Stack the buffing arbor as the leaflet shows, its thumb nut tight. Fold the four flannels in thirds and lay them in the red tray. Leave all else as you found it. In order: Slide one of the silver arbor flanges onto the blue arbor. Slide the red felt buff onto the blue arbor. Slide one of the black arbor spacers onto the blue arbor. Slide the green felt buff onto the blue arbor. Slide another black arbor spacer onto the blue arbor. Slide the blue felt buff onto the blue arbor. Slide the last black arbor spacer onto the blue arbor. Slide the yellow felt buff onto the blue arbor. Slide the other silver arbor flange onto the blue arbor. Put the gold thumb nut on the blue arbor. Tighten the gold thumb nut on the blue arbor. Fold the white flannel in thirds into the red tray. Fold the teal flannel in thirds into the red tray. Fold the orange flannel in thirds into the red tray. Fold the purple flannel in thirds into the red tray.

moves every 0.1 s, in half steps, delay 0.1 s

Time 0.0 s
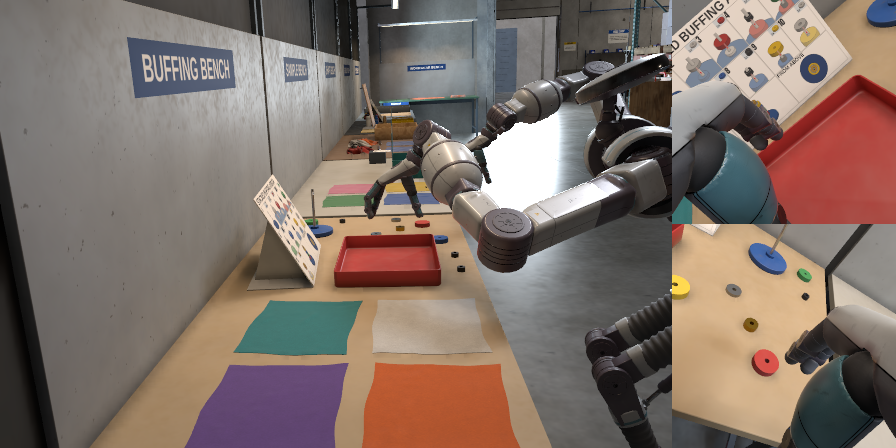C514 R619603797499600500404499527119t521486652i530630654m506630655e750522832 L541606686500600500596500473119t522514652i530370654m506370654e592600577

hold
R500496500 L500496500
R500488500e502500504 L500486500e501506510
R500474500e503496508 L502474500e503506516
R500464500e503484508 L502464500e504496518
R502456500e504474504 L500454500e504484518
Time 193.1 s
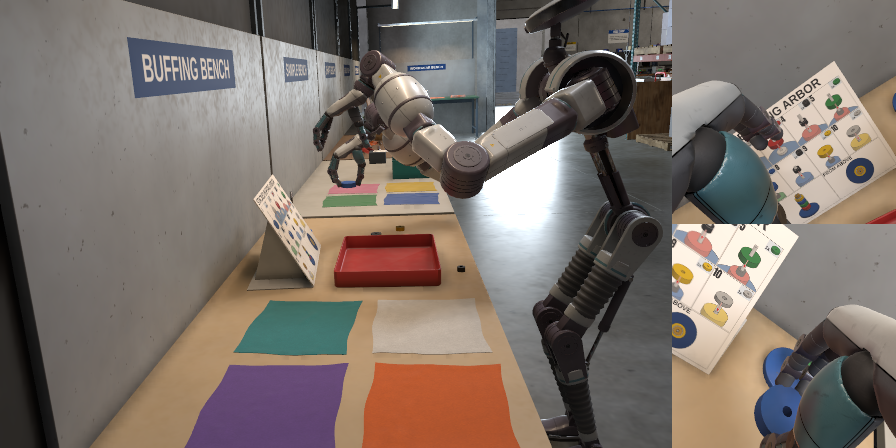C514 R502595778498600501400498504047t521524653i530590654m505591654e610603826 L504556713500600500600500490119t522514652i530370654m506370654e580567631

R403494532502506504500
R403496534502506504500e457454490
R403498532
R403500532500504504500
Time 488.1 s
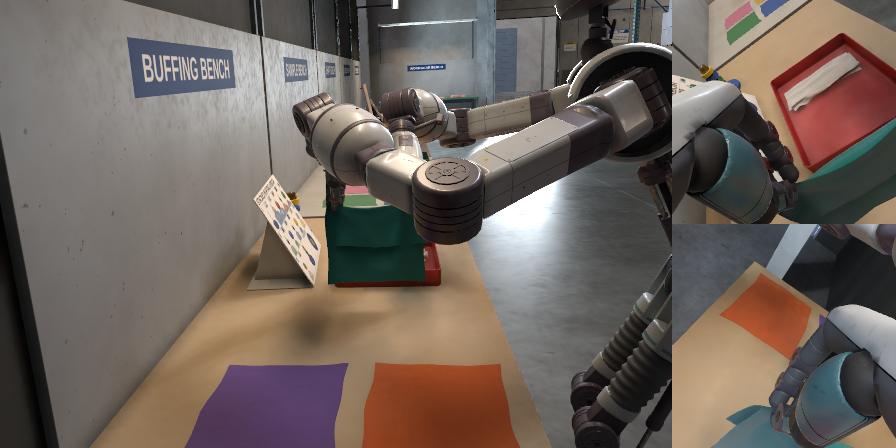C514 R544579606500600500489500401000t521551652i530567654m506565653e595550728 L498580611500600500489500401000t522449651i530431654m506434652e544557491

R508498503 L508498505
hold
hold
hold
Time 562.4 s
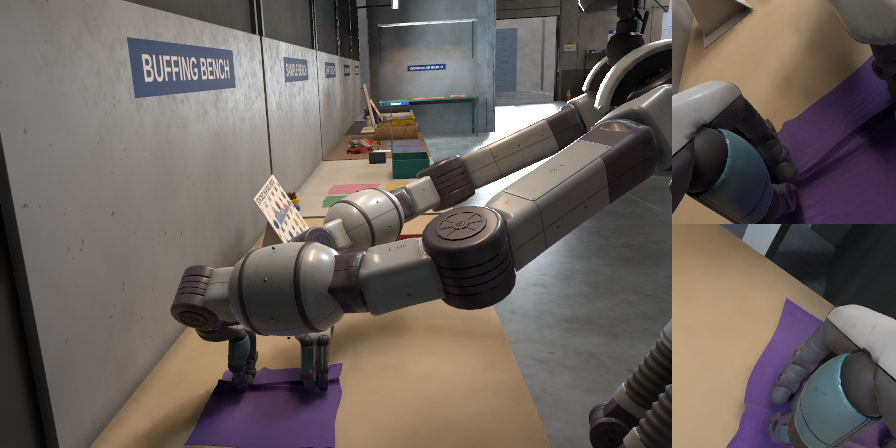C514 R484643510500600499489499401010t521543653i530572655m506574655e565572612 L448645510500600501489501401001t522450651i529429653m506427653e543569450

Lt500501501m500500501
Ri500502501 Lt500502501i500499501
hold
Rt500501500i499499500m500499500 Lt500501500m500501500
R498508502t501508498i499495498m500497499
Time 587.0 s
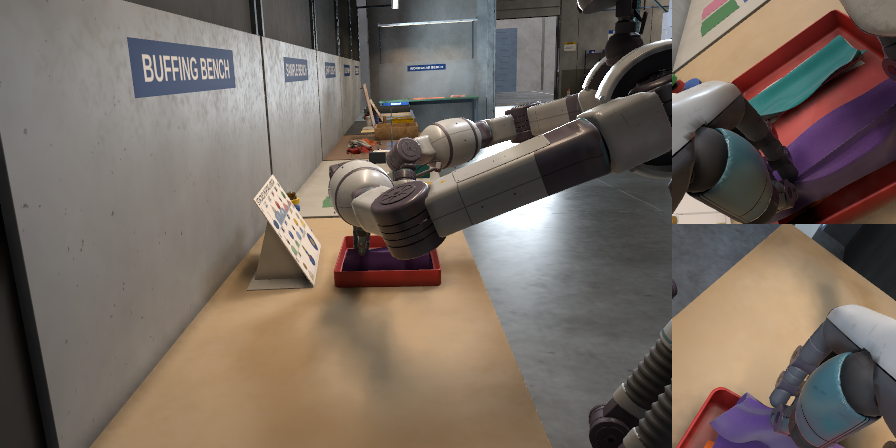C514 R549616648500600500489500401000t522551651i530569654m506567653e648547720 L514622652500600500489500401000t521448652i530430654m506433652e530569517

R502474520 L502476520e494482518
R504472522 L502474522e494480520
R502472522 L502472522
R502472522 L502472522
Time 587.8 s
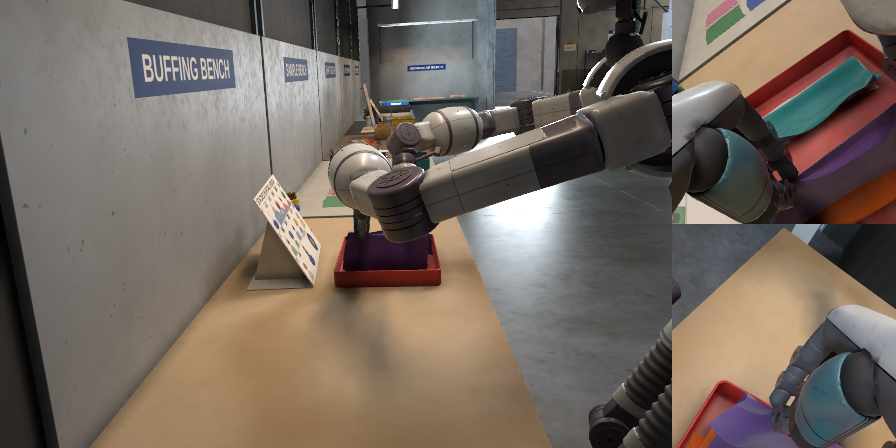C514 R550606656500600500490500401000t522551651i530569654m506567653e652543721 L515612661500600500489500401000t521448652i530430654m506433652e529564524

R502472522 L502472522
R502472522 L504472522
R502472522 L502472522
R502472524 L502472522
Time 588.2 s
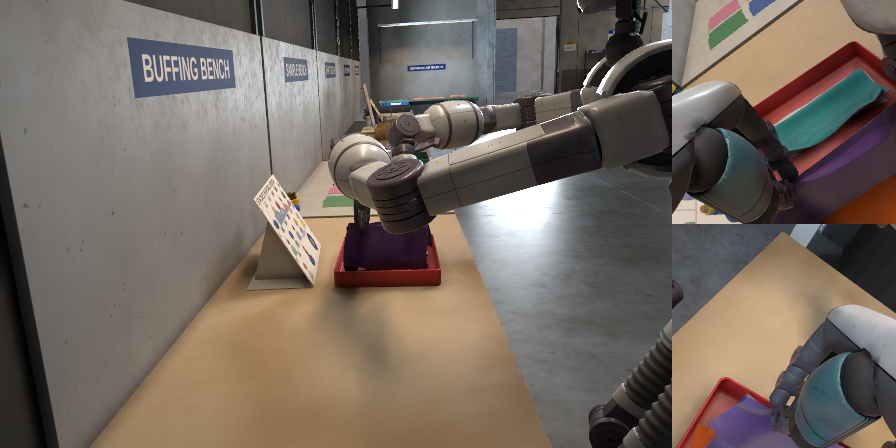C514 R551600661500600500490500401000t522551651i530569654m506567653e654541722 L516606665500600500489500401000t521448652i530430654m506433652e529561529

R502472524e508484503 L502472524
R504472524e510482503 L504474524
R504472524 L502472524
R502474524 L504474524
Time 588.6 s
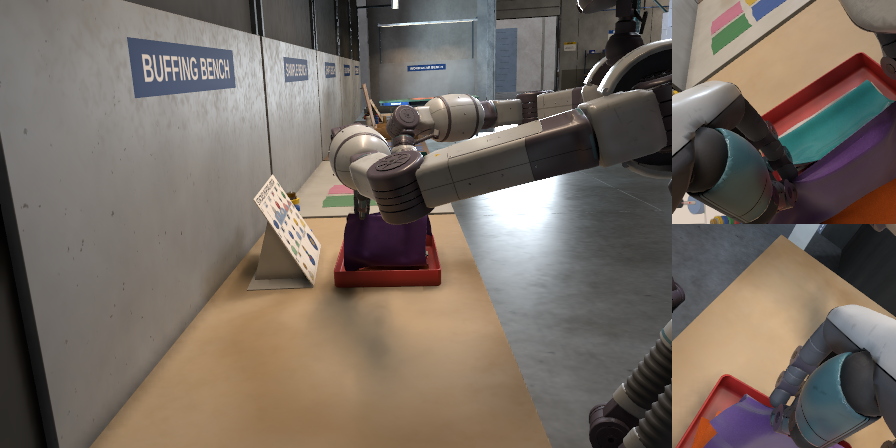C514 R551594666500600500489500401000t522551651i530569654m506567653e656538723 L516600670500600500489500401000t521448652i530430654m506433652e530557534

R502474524 L502474524
R502476526 L502476526
R502478528 L504478528e502480526
R503480530 L503482530e504480528
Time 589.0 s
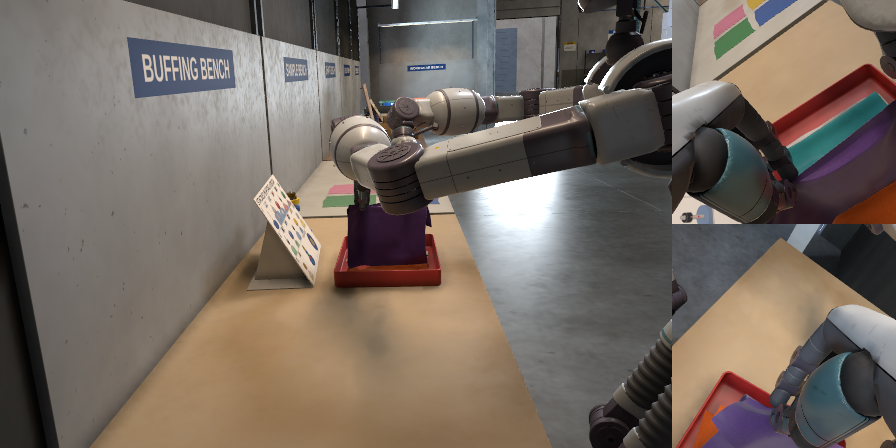C514 R552588672500600500490500401000t522551651i530569654m506567653e658536723 L517594676500600500489500401000t521448652i530430654m506433652e530553541

R503484534 L503486532
R503486534 L503488534
R505494535 L503494534
R503498534 L503496534
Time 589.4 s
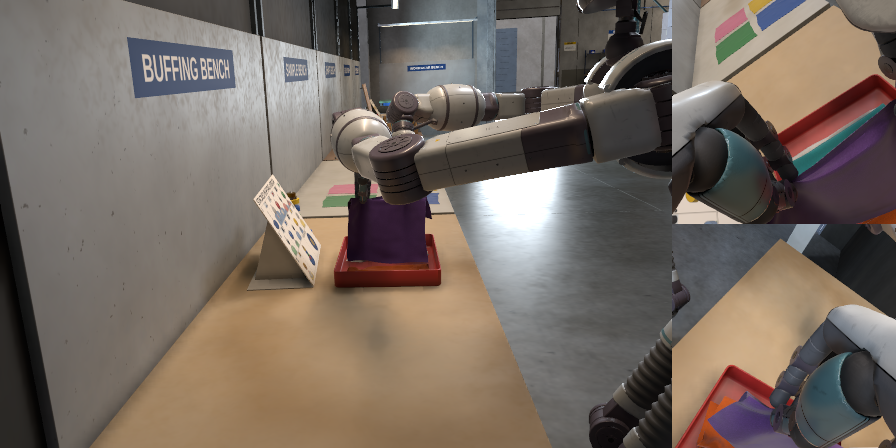C514 R552585679500600500490500401000t522551651i530569654m506567653e660535723 L518592683501600500489500401000t521448652i530430654m506433652e532550548

R503500532 L503498532502500502500e510486529
R504500528 L504500528e506480525
R502498522 L502498520e503478516
R503500514 L501502512e501482512
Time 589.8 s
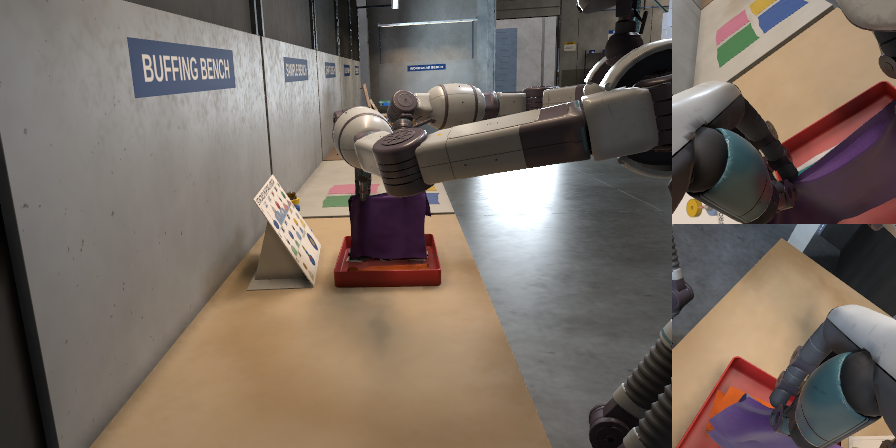C514 R553585686500600500490500401000t522551651i530569654m506567653e661535724 L518591689500600500489500401000t521448652i530430654m506433652e534547554

L499500508e499488506
hold
R500500500
hold
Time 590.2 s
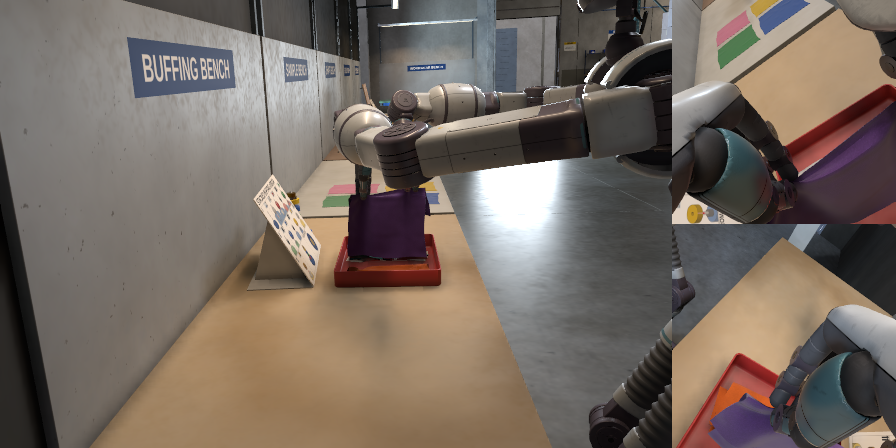C514 R553585687500600500490500401000t522551651i530569654m506567653e661535724 L518592691500600500489500401000t521448652i530430654m506433652e534545555

hold
hold
hold
hold
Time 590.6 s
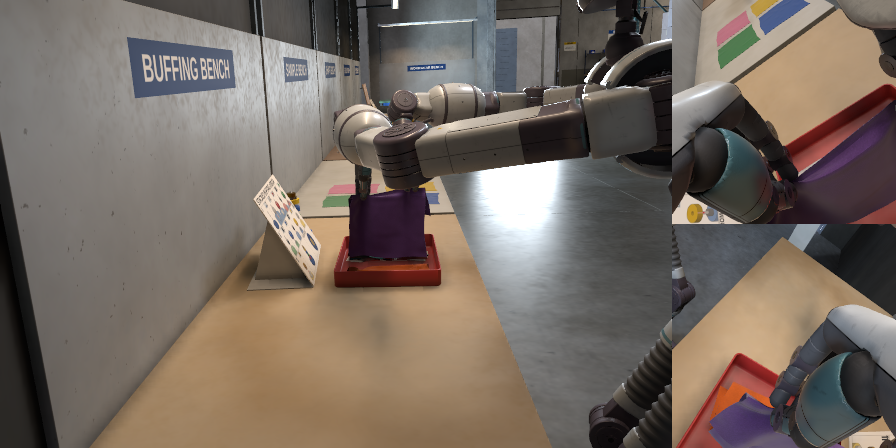C514 R553585687500600500490500401000t522551651i530569654m506567653e661535724 L518591691500600500489500401000t521448652i530430654m506433652e534545554

hold
hold
R500500500
hold
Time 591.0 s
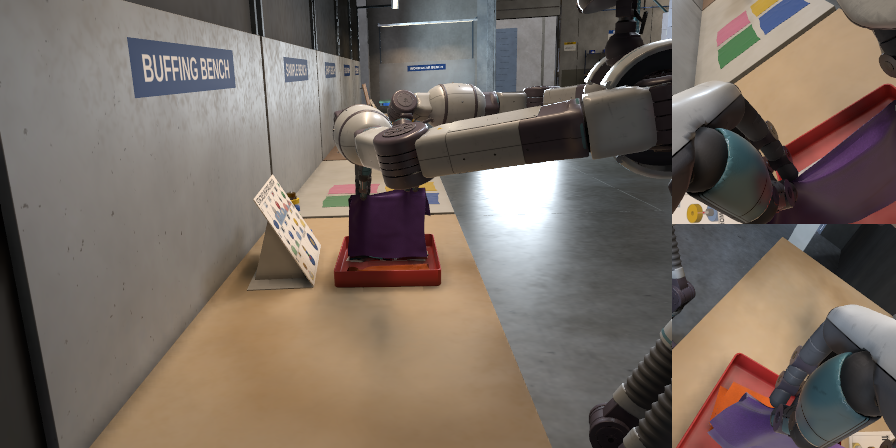C514 R553585687500600500490500401000t522551651i530569654m506567653e661535724 L518591691500600500489500401000t521448652i530430654m506433652e534545554

hold
hold
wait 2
R500502500 L500502500
R500506500 L500504498e496488498
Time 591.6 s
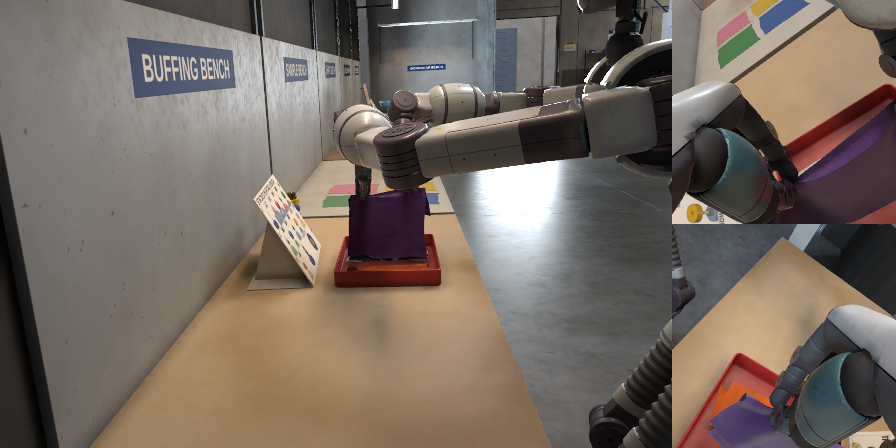C514 R553585687500600500490500401000t522551651i530569654m506567653e661535724 L518591691500600500489500401000t521448652i530430654m506433652e534545554

R500510500 L500510498e494484497
R500510500 L498510500e496484498
R500514498 L500516500e498490500
R498516498 L498514500e498490498
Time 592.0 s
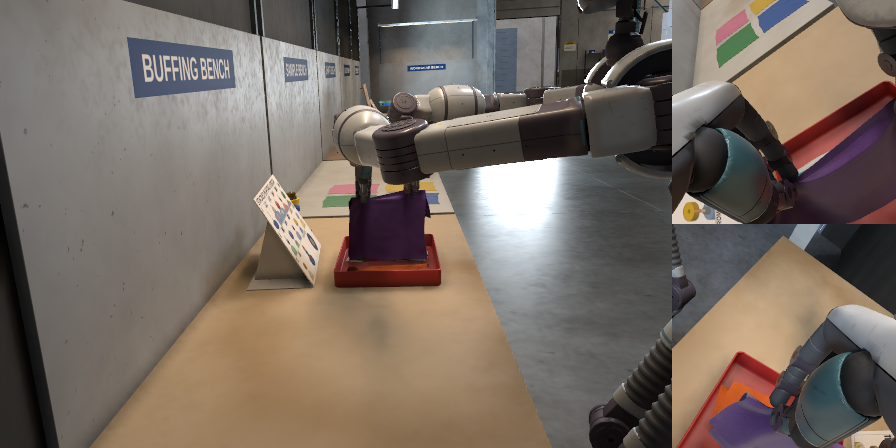C514 R553587687500600500489500401000t522551651i530569654m506567653e661535724 L518594690500600500489500401000t521448652i530430654m506433652e533542554

R500518498 L498518498e498500498
R498518498 L500518498
R498516496 L500516496
R499514492 L499514494
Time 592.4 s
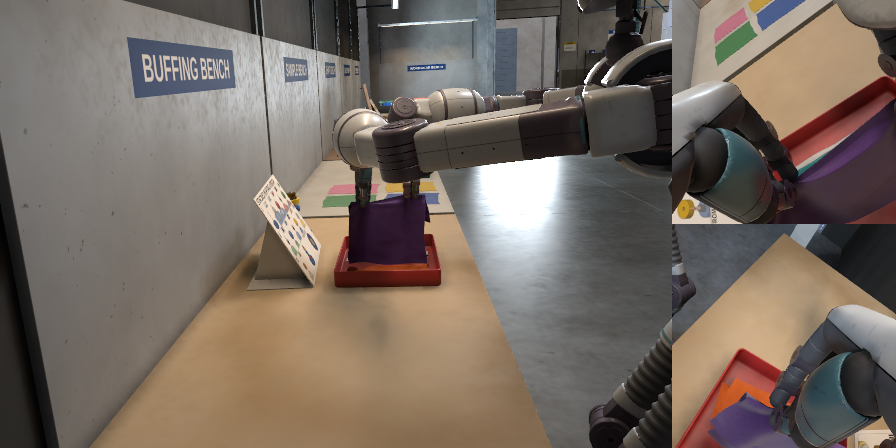C514 R553591686500600500490500401000t522551651i530569654m506567653e661537723 L518597690500600500489500401000t521448652i530430654m506433652e533543553

R499510490 L499512490
R499508486e498496500 L499510488
R499506484 L497506486
R497502484 L497504484
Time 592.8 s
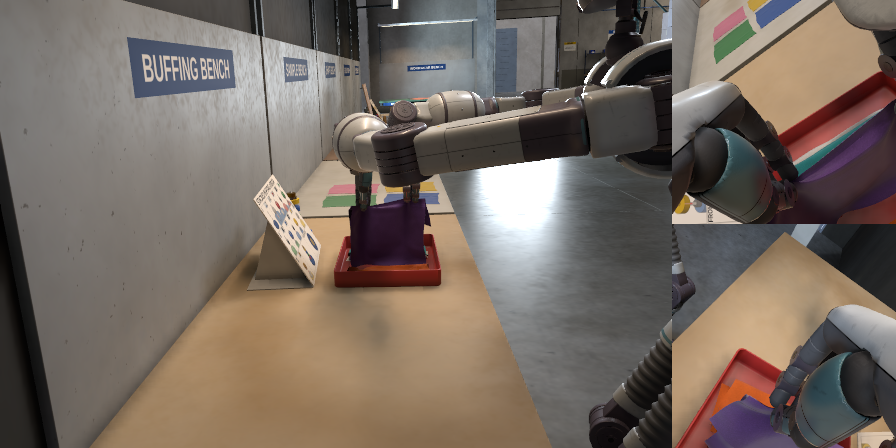C514 R553592684500600500489500401000t522551651i530569654m506567653e660537723 L518599688500600500489500401000t521448652i530430654m506433652e533544551

R498502482 L498504482
R497500484 L498502482
R499500484 L498500482
R499500484 L498500482
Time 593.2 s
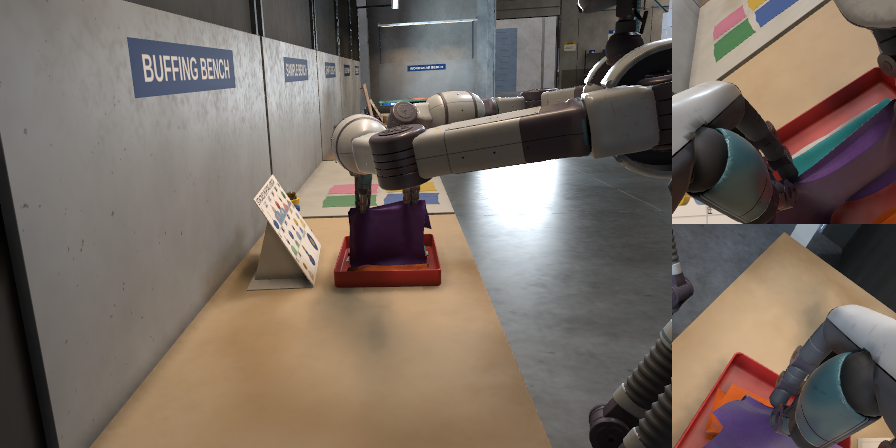C514 R552593680500600500490500401000t522551651i530569654m506567653e659537723 L517600684500600500489500401000t521448652i530430654m506433652e531545547

R499500484 L499502484
R497500484 L499502484
R497502484 L497502484
R498502482 L498500482
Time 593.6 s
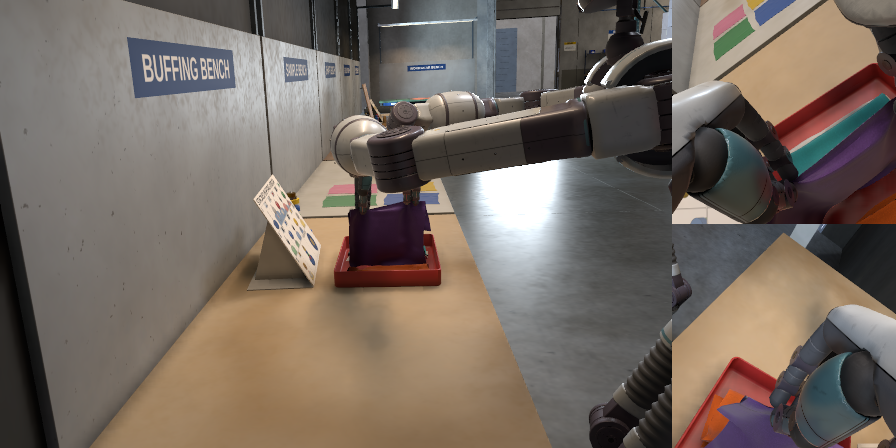C514 R552593677500600500490500401000t522551651i530569654m506567653e659537723 L517600680499600500489500401000t521448652i530430654m506433652e530546543

R499502484 L497502484
R499502484 L497502484
R499504484 L499504484e493496483
R499504484 L500504482
